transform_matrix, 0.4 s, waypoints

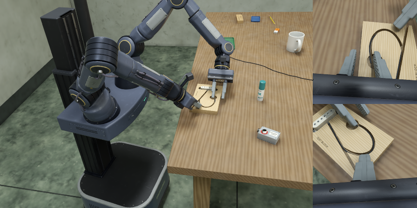R 466 -12 37, 47 55 -69, 76 -65 0, 0. L 533 81 33, 7 -76 -64, -100 -9 0, 32. Base. Camera 727 -979 780, -34 73 -59, 93 37 -8
right matrix: 0.446 0.764 0.466 0.466 0.532 -0.645 0.548 -0.012 0.719 0.004 -0.695 0.037; gripper: 0.000
left matrix: 0.052 -0.996 0.069 0.533 -0.639 -0.086 -0.765 0.081 0.768 -0.004 -0.641 0.033; gripper: 0.032
base: 0.000 0.000 0.000

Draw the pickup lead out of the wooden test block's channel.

right matrix: 0.457 0.763 0.457 0.465 0.537 -0.646 0.542 -0.012 0.709 -0.002 -0.705 0.031
left matrix: 0.052 -0.996 0.069 0.533 -0.639 -0.086 -0.764 0.081 0.767 -0.005 -0.641 0.027
